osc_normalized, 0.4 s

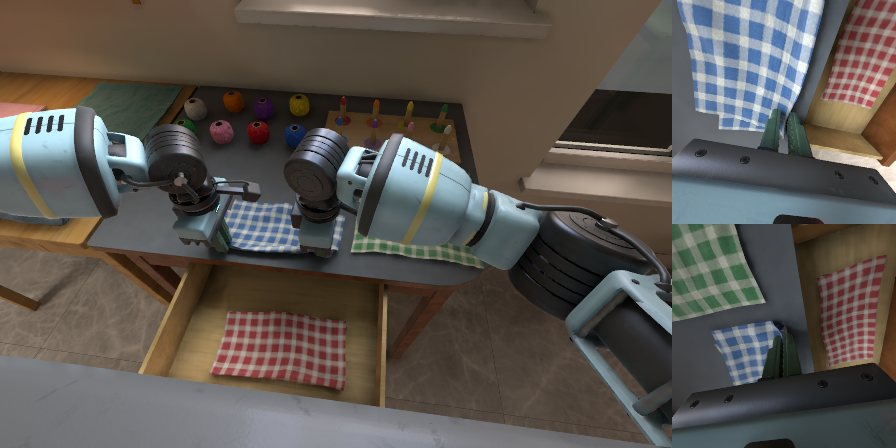R 481 68 776, -1 1 -100, -100 1 1, 2. L 478 260 768, 0 0 -100, -100 0 0, 12. Base. Head 7 54. Camera 202 9 1251, 58 7 -81, 12 -99 0

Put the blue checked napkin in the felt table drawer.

[0.000, 0.000, 0.000, 0.000, 0.000, 0.000, 1.00, 0.041, -0.001, 0.001, 0.000, 0.000, 0.000, 0.42, 0.000, 0.000, 0.000, 0.000, 0.000]
